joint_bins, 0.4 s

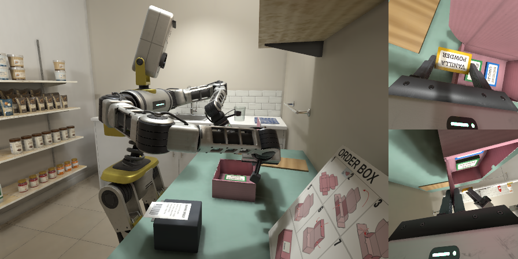R joints 83 38 -91 70 -39 66 -80, 520 -82 136, -12 81 -57, -99 -13 2, 7. L joints 104 39 -111 130 -122 79 -79, 428 131 121, 54 5 -84, 9 -100 -1, 79. Torso joints 448. Base. Camera 539 -848 405, -30 93 -20, 95 31 0

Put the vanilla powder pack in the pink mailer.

128 128 128 128 128 128 128 0 107 56 137 81 128 138 153 160 128 128 128 128
